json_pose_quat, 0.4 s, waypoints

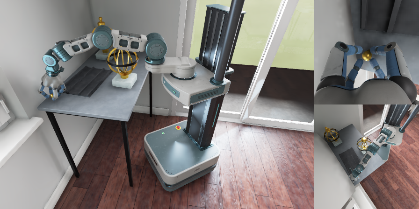R 778 -298 789, 26 -19 -95, -12 97 -23, 37, tips 0 -29 156, 27 0 155, 0 27 155, -28 0 155. Base. Camera 653 804 1457, -37 -69 -62, -89 46 2
{"arm": {"position": [0.778, -0.298, 0.789], "rotation": [0.124, -0.075, 0.984, -0.106], "gripper": 0.037, "thumb": [0.000, -0.029, 0.156], "index": [0.027, 0.000, 0.155], "middle": [0.000, 0.027, 0.155], "ring": [-0.028, 0.000, 0.155]}, "base": [0.000, 0.000, 0.000]}

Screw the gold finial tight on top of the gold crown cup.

{"arm": {"position": [0.778, -0.298, 0.788], "rotation": [0.125, -0.076, 0.983, -0.107], "gripper": 0.044, "thumb": [0.000, -0.030, 0.157], "index": [0.029, 0.000, 0.157], "middle": [0.000, 0.029, 0.157], "ring": [-0.030, 0.000, 0.157]}}
